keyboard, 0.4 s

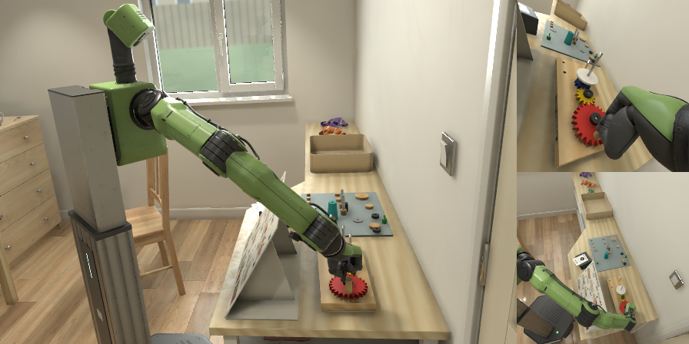R 182 648 995, 5 100 6, 69 -8 72, 0, tips 21 44 80, 17 47 124, 6 44 74, -10 40 66. Base. Camera 737, -2 32 95, 100 6 0

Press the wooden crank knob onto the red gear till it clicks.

> d3 s2 e2 index -1 2 1
